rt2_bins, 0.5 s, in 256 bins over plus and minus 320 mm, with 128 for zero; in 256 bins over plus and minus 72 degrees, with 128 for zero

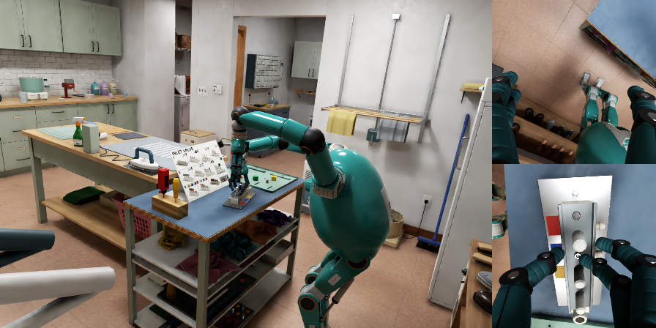R 548 -5 908, 0 0 -100, 100 4 0, 27, tips 0 -20 148, 12 34 147, -12 13 149. L 396 425 1157, 0 0 -100, 35 -94 1, 126, tips 0 75 145, 12 -74 147, -12 -74 147. Base. Camera -93 1633 1597, 33 -90 -29, -93 -37 7

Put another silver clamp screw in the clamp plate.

0 128 128 128 128 128 128 232 128 124 129 128 128 128 128 129 128 128 128 128 128 128 128 0 128 128 128 128 128 128 128 128 128 128 128 128
